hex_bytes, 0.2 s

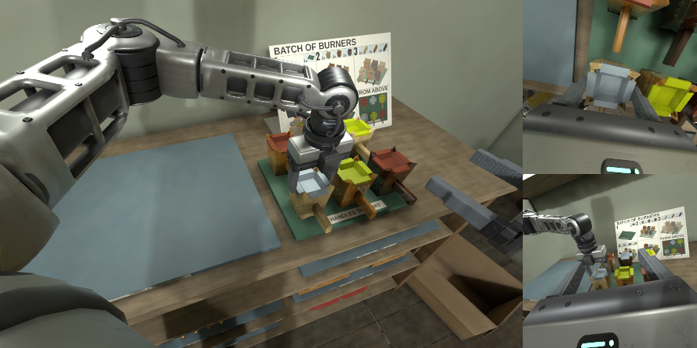R 272 228 233, -50 -1 87, 87 0 50, 96. L 107 378 356, -1 100 6, 94 -2 33, 77. Base. Head 26 45. Camera 1338, 0 71 71, 100 0 0

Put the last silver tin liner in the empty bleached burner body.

8008008008008008002198008008008008008002DD800800800800800
